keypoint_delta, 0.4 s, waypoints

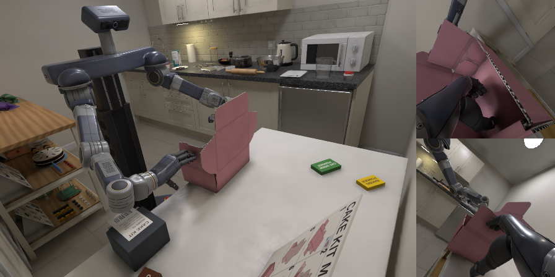R -137 449 662, 46 71 54, 45 -71 54, 96, tips 15 -10 124, 20 104 124, 4 104 125, -12 106 122, -28 104 103. L 21 528 814, 21 96 -16, 59 1 81, 59, tips 14 -11 124, 19 -85 125, 4 -85 125, -12 -86 121, -27 -88 109. Base. Camera 546, -5 45 89, 99 11 0

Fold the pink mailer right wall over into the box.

R502493530557473464530518437t500518502i501484502m500488500r500482500l500487506 L500508500503500507497502501t500502500i503501501m500500500r500500500l500499500 B500500500
